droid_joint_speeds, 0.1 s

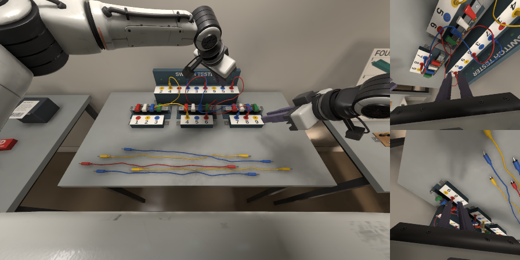R joints 101 82 -105 132 70 -55 19, 459 -269 131, 53 23 -81, -57 81 -14, 20. L joints 103 5 -103 75 83 -54 28, 609 -106 177, 48 -33 -81, 71 69 14, 19. Torso joints 332. Base. Head 0 54. Camera 142 0 491, 58 0 -81, 0 -100 0

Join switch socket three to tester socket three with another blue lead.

[0.42, -0.51, -0.14, -0.04, 0.46, -0.84, -0.32, 0.85, 0.28, 0.35, -0.06, 0.59, 0.42, -0.74, -0.56, 0.85, -0.021, 0.000, 0.000, 0.00, 0.00, 0.00]
